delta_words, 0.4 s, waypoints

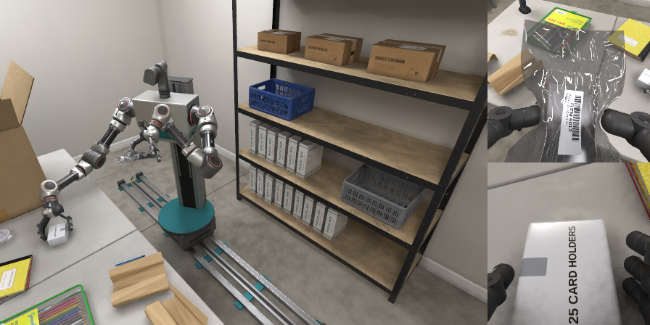R -904 1028 1010, 39 55 -74, -88 0 -47, 97, tips 0 -58 145, 23 57 147, 0 57 147, -23 57 147. L -476 668 1123, -37 53 -77, -89 5 46, 46, tips 0 35 130, 23 -101 130, 0 -28 131, -23 -102 130. Base. Camera 1803, 0 53 85, 100 1 0

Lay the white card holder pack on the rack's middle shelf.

R right 0 close 11t500504500i500493500m500493500r500493500 L right 0 close 2t500498500i500500500m500501500r500500500 B500500500
